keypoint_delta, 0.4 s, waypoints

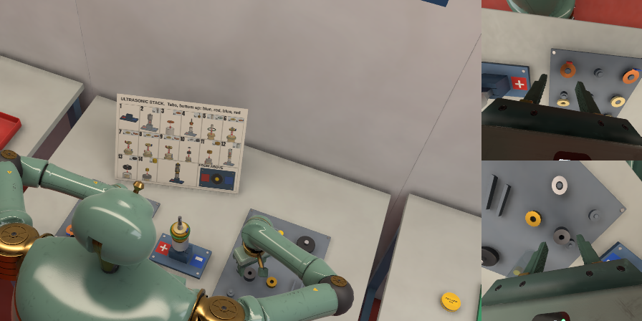R 142 1581 805, 0 100 0, -89 0 -46, 56. L -249 1566 884, 0 100 0, -88 0 47, 56. Base. Camera 1641, 6 79 60, 100 -7 0

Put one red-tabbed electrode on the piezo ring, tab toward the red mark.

R500500500501500499500500500 L486512500496500492504500508 B500500500
